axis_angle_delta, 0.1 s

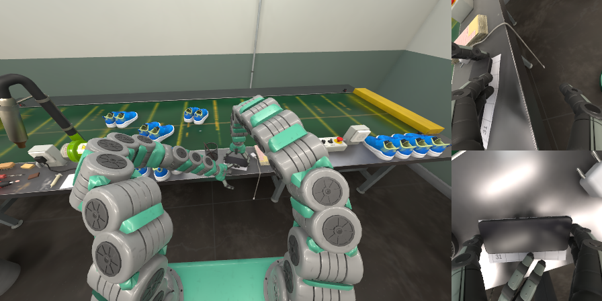R 670 -104 794, 0 0 -100, -31 -95 0, 126, tips 0 -80 143, 12 76 145, -12 76 145. L 567 -80 767, 21 -68 -70, -82 26 -50, 110, tips 0 64 146, 12 -63 147, -12 -63 146. Camera 32 -4 1496, 72 -3 -69, -5 -100 0

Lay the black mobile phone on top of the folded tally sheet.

right position: 0.0 0.0 0.0; gripper: 12.3; thumb: 0.0 3.0 0.8; index: 0.0 -2.5 0.6; middle: 0.0 -2.5 0.7
left position: 0.0 0.0 0.0; rotation: 0.17 0.98 0.08 0.2; gripper: 10.8; thumb: 0.0 0.0 0.0; index: 0.0 0.0 0.0; middle: 0.0 0.3 0.1
